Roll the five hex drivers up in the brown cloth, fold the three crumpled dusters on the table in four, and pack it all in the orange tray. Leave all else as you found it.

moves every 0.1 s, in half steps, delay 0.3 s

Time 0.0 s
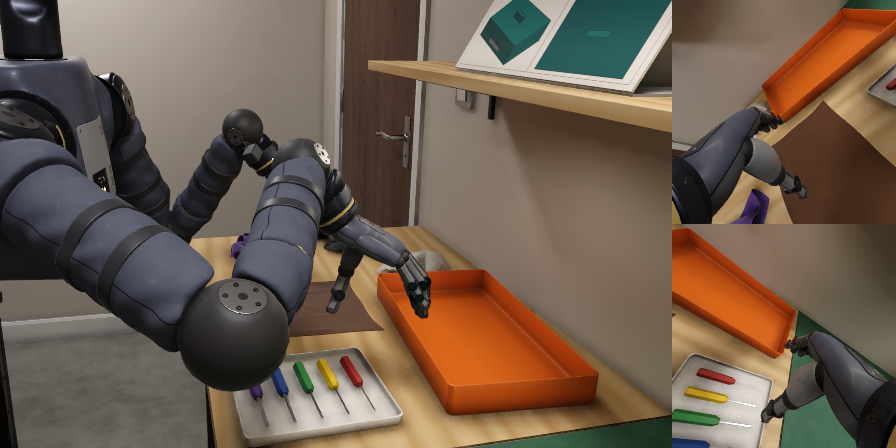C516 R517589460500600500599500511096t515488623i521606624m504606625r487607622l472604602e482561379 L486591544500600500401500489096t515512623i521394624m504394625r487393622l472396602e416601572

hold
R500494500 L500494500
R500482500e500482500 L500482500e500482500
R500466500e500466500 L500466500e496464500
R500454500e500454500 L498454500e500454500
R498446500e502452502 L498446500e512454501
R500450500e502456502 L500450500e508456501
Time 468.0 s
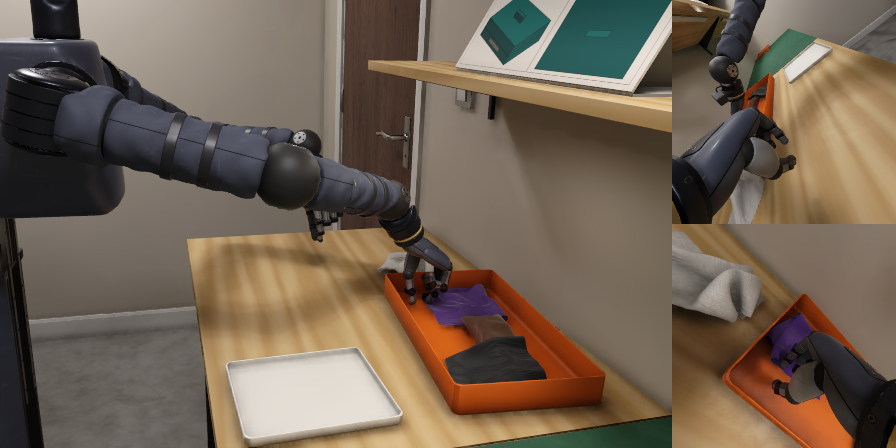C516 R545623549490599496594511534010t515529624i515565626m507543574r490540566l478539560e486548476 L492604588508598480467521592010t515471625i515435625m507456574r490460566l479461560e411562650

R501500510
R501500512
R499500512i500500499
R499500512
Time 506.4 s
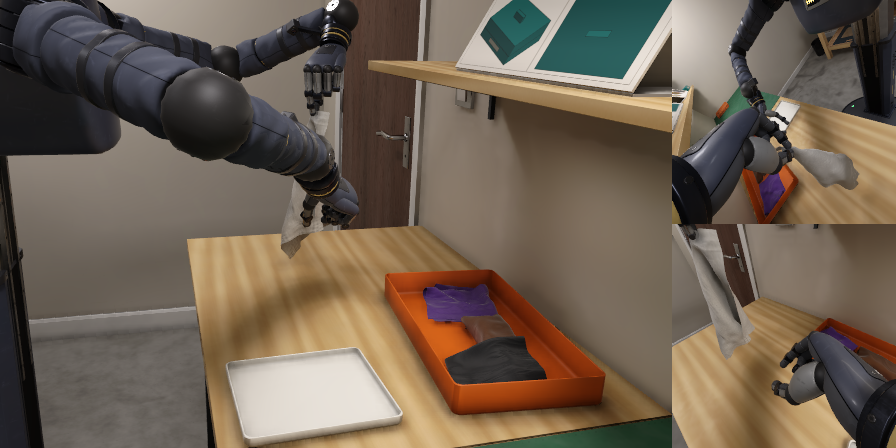C516 R494580535463579550581500559012t515527624i515566626m507543574r490540566l478539560e469520423 L490538586497599490527511596000t517460623i518446624m507455563r490457556l478458551e435521641

R502500502t500501500i500499500 L500500500500498498500
R504500506502500500500t501505499i501494499r500500499l500500499 L500500500500496498500
R507500511506502502500t500501500i500499500r500501500 L498500500500490500500
R509502517508502505500t500501500 L498500500498486502500
R512504523508502507500i499502500l501500500 L500500500498482500500
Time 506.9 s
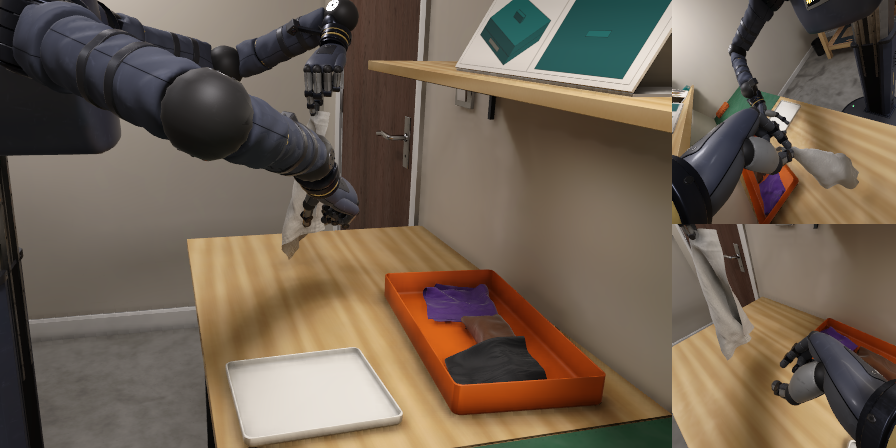C516 R494580535463579550581500559011t515528624i515566626m507543574r490540566l478539560e470520423 L491538586498599490526510596000t517460623i518446624m507455563r490457556l478458551e435521642

R516506525510504507500 L500502500500478500500e479498519
R516506527512504507500r500499500 L500502502500476500500
R516506529512504507500 L498502500498476500500
R516506529512504507500 L498502500498476500500
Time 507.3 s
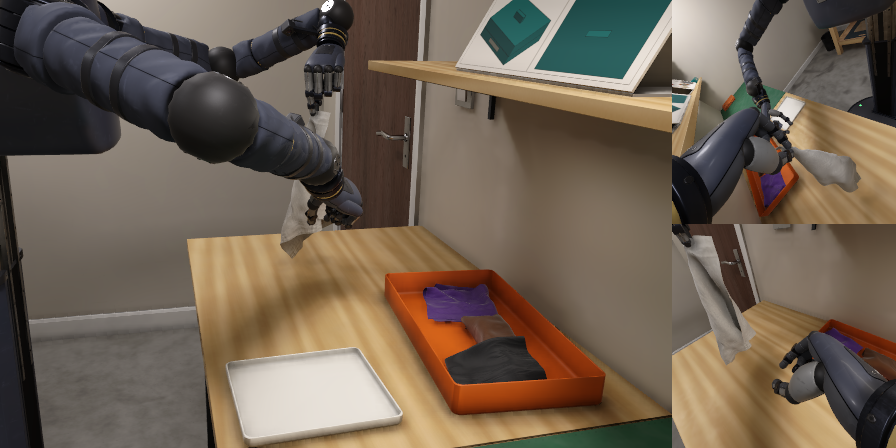C516 R497581539461574554581500558009t515529624i515564625m507543574r490541566l479539559e472522426 L491538586499599489515511598000t517460623i518446624m507455563r490457556l478458551e432521644

R516506529512504507500 L500502500498476500500
R516506527512504507500 L500500500498476500500
R514506529512504507500 L498502500498476500500
R514506529510504507500 L498502502500476500500
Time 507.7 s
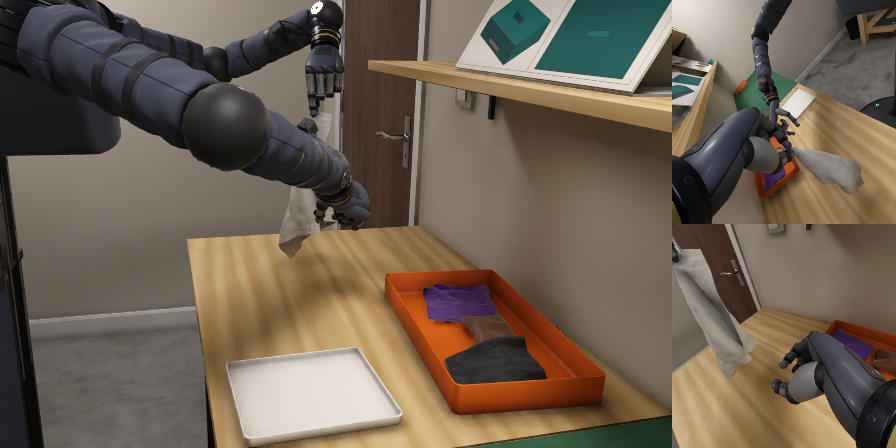C516 R500582546459567562583500556009t515530624i515564625m507543574r490540566l479539559e474526431 L490538586501599488497512599000t517460623i518446624m507455563r490457556l478458551e427522648

R512504533510504505500 L498500500500476500500
R510506533510504505500 L500500500498476500500
R508506533508504505500 L500502500498476498500
R508506533508504505500 L498502500498476498500
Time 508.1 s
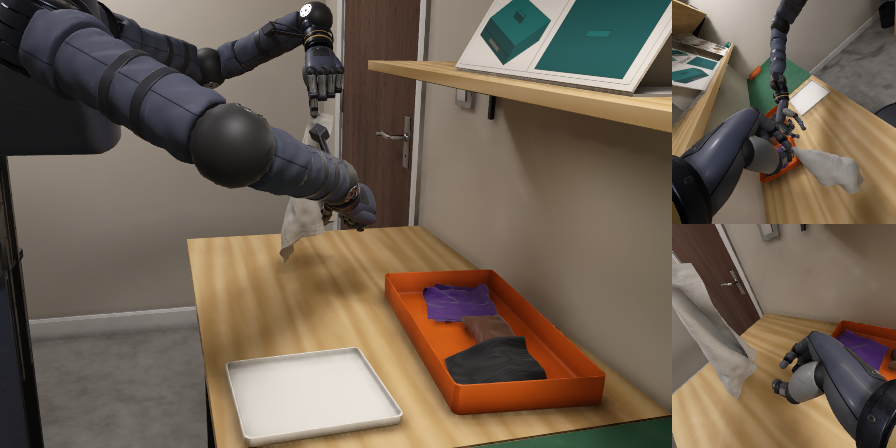C516 R503583552457560568585500553009t515530624i515564625m507543574r490540566l479539559e474533437 L490539586503599488479512597000t516460623i518446624m507455563r490457556l478458551e422522651

R508504533510506505500 L498500500498476500500
R508506531508506505500 L498500500500476500500
R508504531508504505500 L500500500500476500500
R506506526508504505500 L500502500498480500500
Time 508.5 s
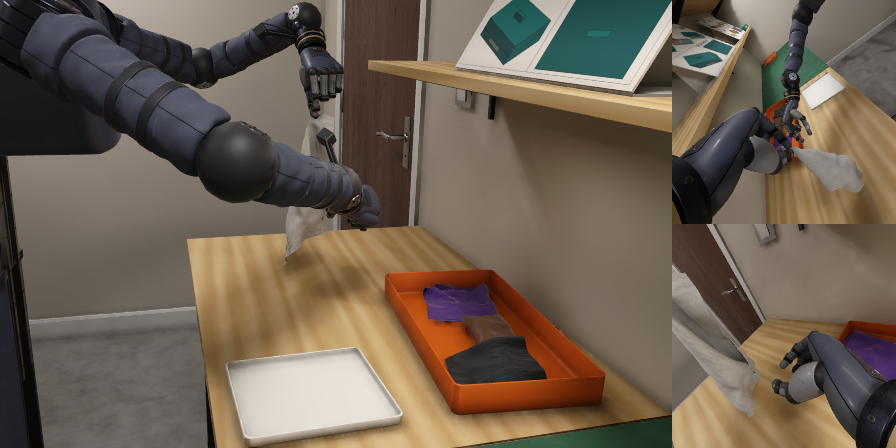C516 R505584560457554572586500551009t515530624i515564625m507543574r490540566l479539559e474539442 L490539586506599488462514592000t516460623i518446624m507455563r490457556l478458551e418522653

R504506522506504502500 L498502500498484500500
R505502514504502500500 L498500500500488500500
R503500508
L502500500500498500500
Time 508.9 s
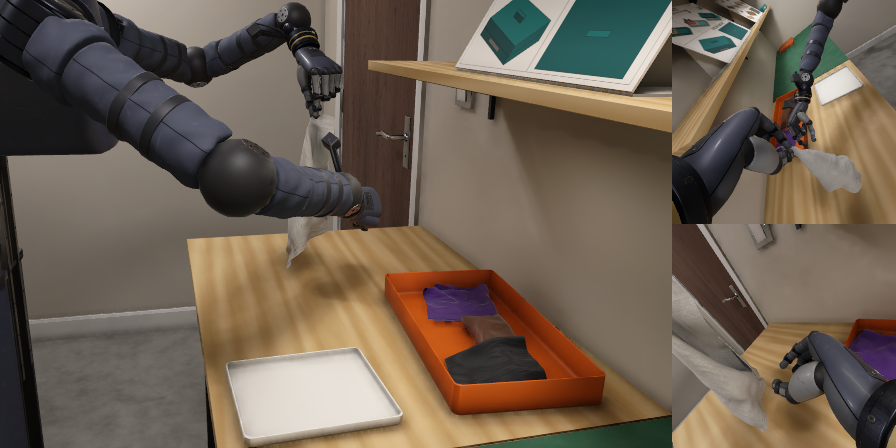C516 R506585566458548577588500548009t515530624i515564625m507543574r490540566l479539559e473544447 L490539586507599488448514584000t516460623i518446624m507455563r490457556l478458551e414522655

hold
L500500500
hold
hold
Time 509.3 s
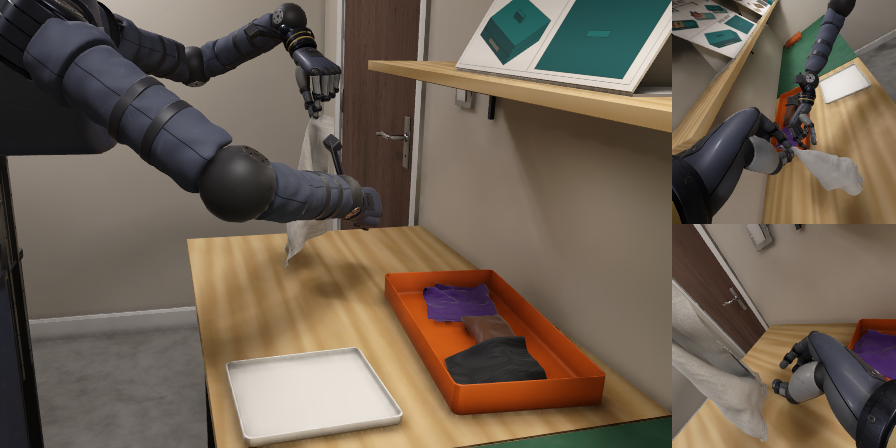C516 R506585568458547577588500548009t515530624i515564625m507543574r490540566l479539559e473545448 L491539586508599488444514582000t516460623i518446624m507455563r490457556l478458551e414522655

hold
R500500500
hold
hold
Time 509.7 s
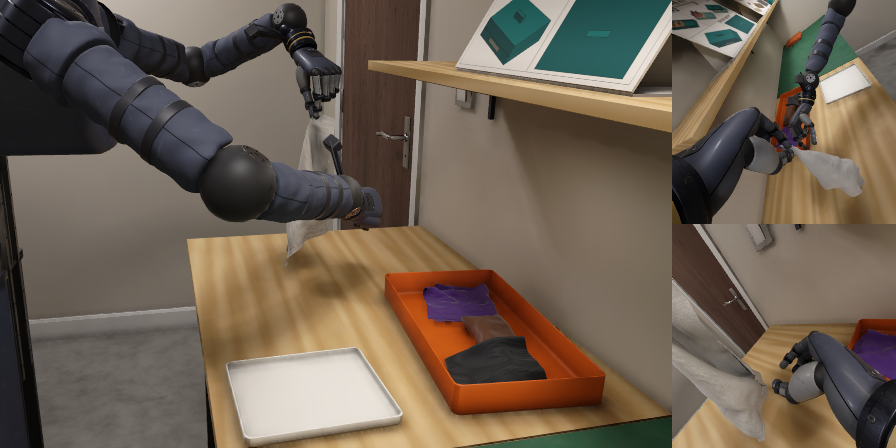C516 R506585568458548577588500548009t515530624i515564625m507543574r490540566l479539559e473545448 L490539586508599488444514582000t516460623i518446624m507455563r490457556l478458551e414522655

R498500502
R494500504500502500500
R489500507500506500500e522464504
R485500513502506500500e537438513
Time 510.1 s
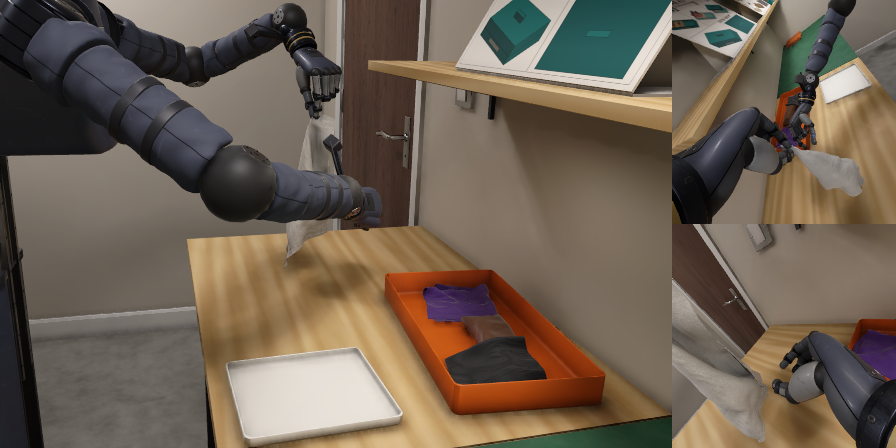C516 R506585568458547577588500548009t515530624i515564625m507543574r490540566l479539559e473545449 L490539586508599488444514582000t516460623i518446624m507455563r490457556l478458551e414522655

R476498522504506502500e552412534 Le498492502
R483504513500508502500e555390548
R490502503498510500500e541406545
R492506499498512500500e522446534
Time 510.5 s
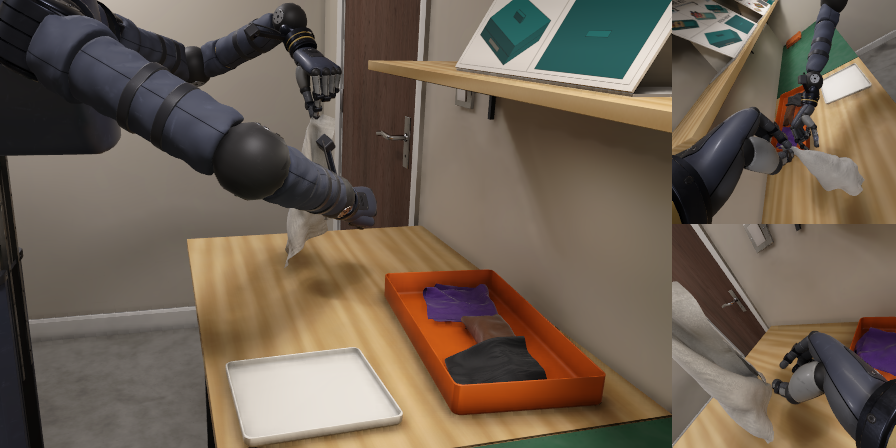C516 R503585571461546580590500544009t515530624i515564625m507543574r490540566l479539559e480533452 L490539586508599488444514582000t516460623i518446624m507455563r490457556l478458551e414521655

R487508507498510500500e510476527
R485508511498508500500e506488524
R489510513e504496524
R491508517
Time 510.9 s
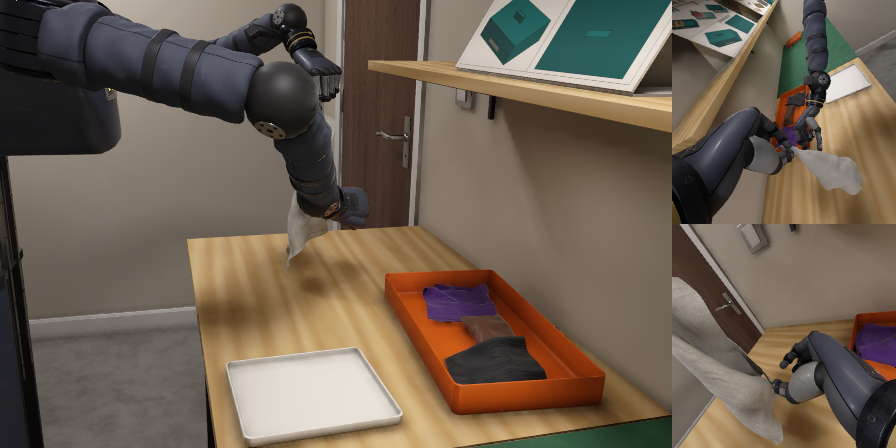C516 R501586573467546582593500537009t515530624i515564625m507543574r490540566l479539559e486519460 L490539586508599488444514582000t516460623i518446624m507455563r490457556l478458551e414521655

R495508520 L500500500
R495508520
R499508518
R499508518
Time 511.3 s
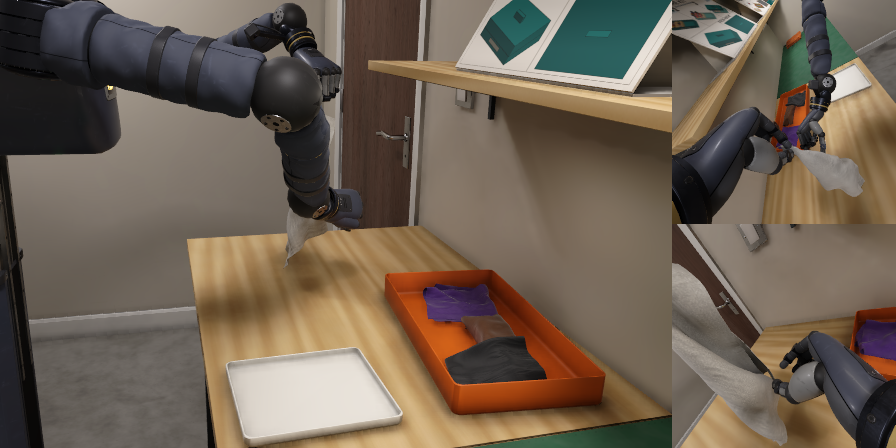C516 R499588576469547583594500535009t515530624i515564625m507543574r490540566l479539559e486519464 L490539586508599488444514582000t516460623i518446624m507455563r490457556l478458551e414521655

R501506516
R503504514
R503502510
R504500506
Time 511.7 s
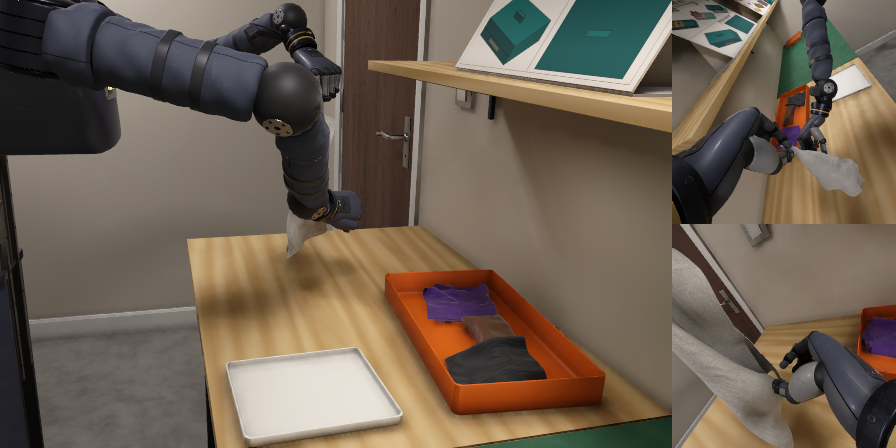C516 R499589580469547583594500535009t515530624i515564625m507543574r490540566l479539559e486521468 L490539586508599488444514582000t516460623i518446624m507455563r490457556l478458551e414521655

R502500502
hold
hold
hold
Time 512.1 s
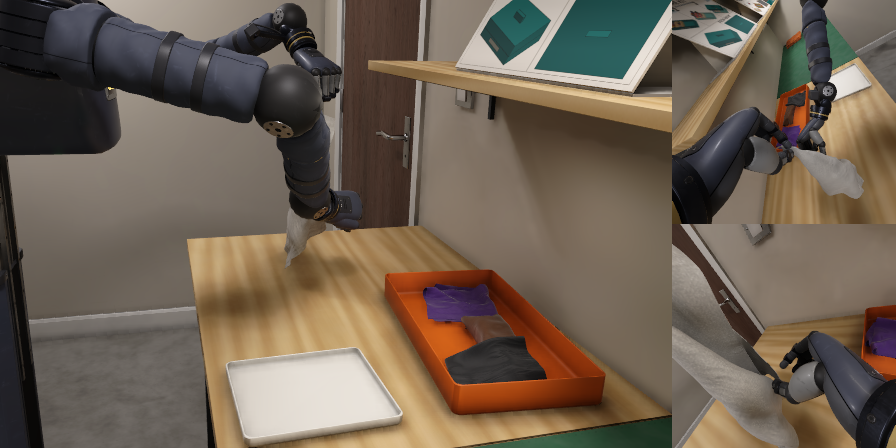C516 R500589581469547583594500535009t515530624i515564625m507543574r490540566l479539559e486521470 L490539586508599488444514582000t516460623i518446624m507455563r490457556l478458551e414521655

hold
hold
hold
hold
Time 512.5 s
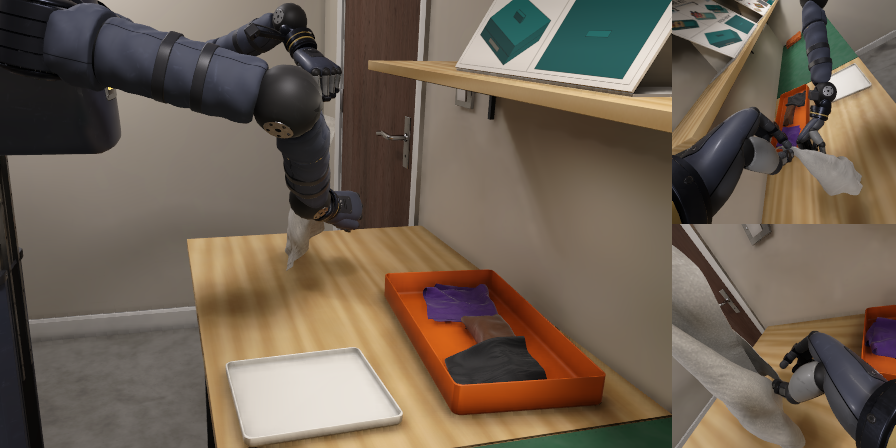C516 R500590581469547583594500535009t515530624i515564625m507543574r490540566l479539559e486522470 L490539586508599488444514582000t516460623i518446624m507455563r490457556l478458551e414521655

hold
hold
hold
hold
hold
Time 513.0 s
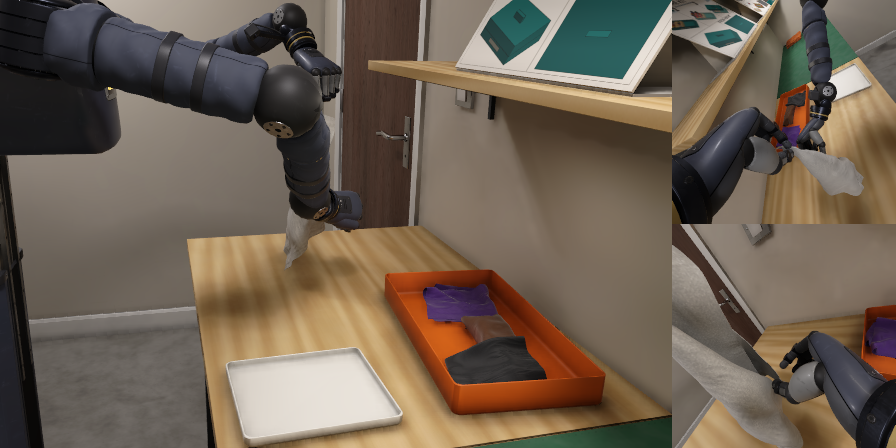C516 R500589581469547583594500535009t515530624i515564625m507543574r490540566l479539559e486522470 L490539586508599488444514582000t516460623i518446624m507455563r490457556l478458551e414521655

hold
hold
hold
R500498500
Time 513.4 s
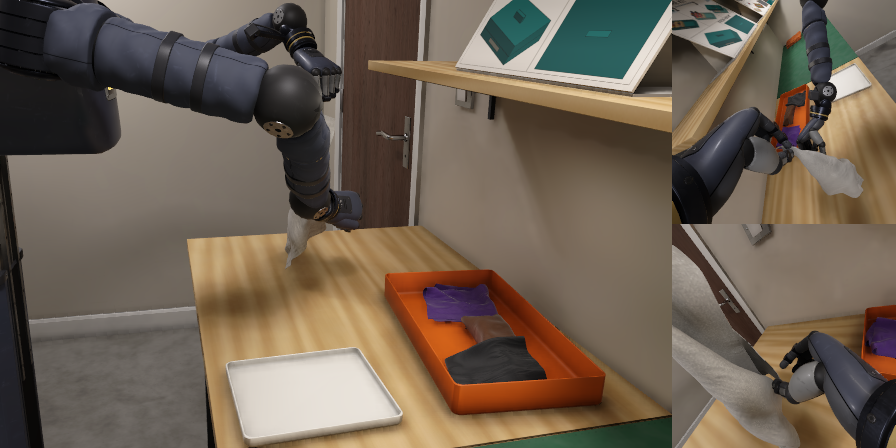C516 R500589581469547583594500535009t515530624i515564625m507543574r490540566l479539559e486522470 L490539586508599488444514582000t516460623i518446624m507455563r490457556l478458551e414521655

R500496500
R500492498
R500488498
R500484498
R500482498
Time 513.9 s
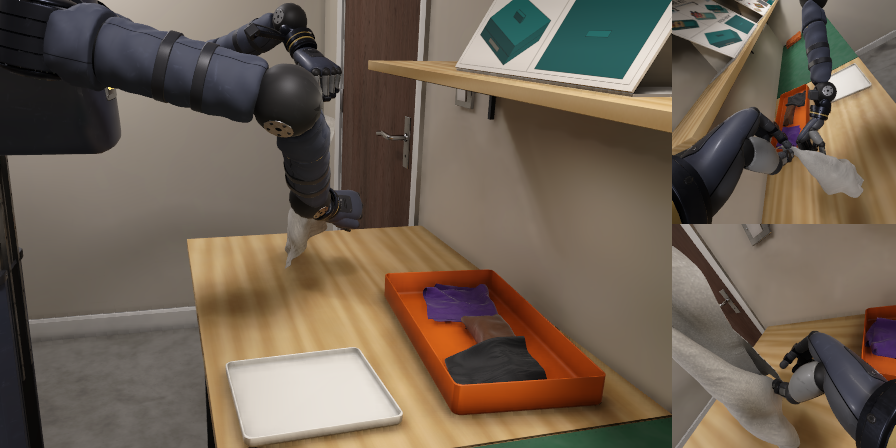C516 R500589581469547583594500535009t515530624i515564625m507543574r490540566l479539559e486521470 L490539586508599488444514582000t516460623i518446624m507455563r490457556l478458551e414521655

R500482498
R500482502
R502484506
R501486510
